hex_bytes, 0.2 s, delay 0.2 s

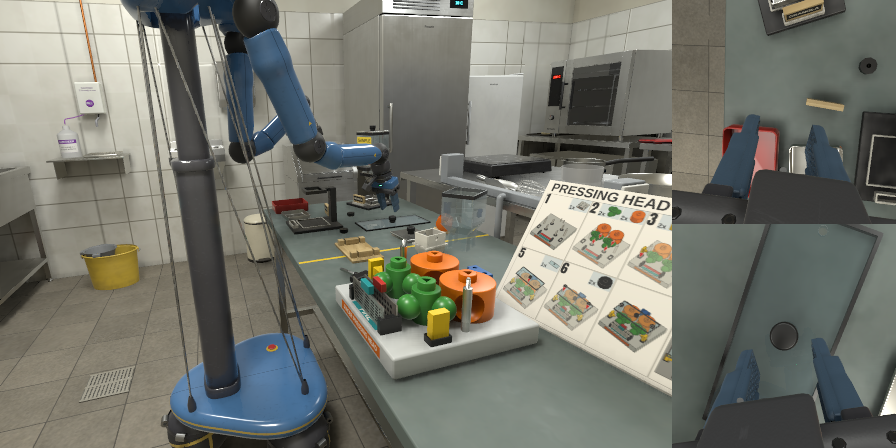R 194 357 1456, 22 94 26, 75 0 -66, 47. L -80 175 1687, 26 94 22, 19 17 -97, 42. Base. Camera 1208, -1 28 96, 100 3 0

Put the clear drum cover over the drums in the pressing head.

8028038BB8008008007EC8008008008008008008D8800800800
